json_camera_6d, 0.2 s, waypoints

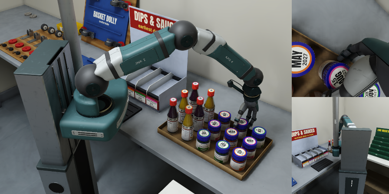R 409 117 1352, -37 90 24, 73 12 67, 72, tips 15 3 124, 24 90 126, 6 90 125. Base. Camera 963, -3 -81 -58
{"arm": {"position": [0.409, 0.117, 1.352], "rotation": [-0.577, -0.423, 0.699, 0.729, 0.120, 0.674], "gripper": 0.072, "thumb": [0.015, 0.003, 0.124], "index": [0.024, 0.090, 0.126], "middle": [0.006, 0.090, 0.125]}, "base": [0.000, 0.000, 0.000]}

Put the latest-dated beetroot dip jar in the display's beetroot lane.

{"arm": {"position": [0.409, 0.116, 1.352], "rotation": [-0.577, -0.423, 0.698, 0.729, 0.119, 0.674], "gripper": 0.062, "thumb": [0.015, 0.010, 0.124], "index": [0.024, 0.086, 0.126], "middle": [0.006, 0.085, 0.125]}, "base": [0.000, 0.000, 0.000]}
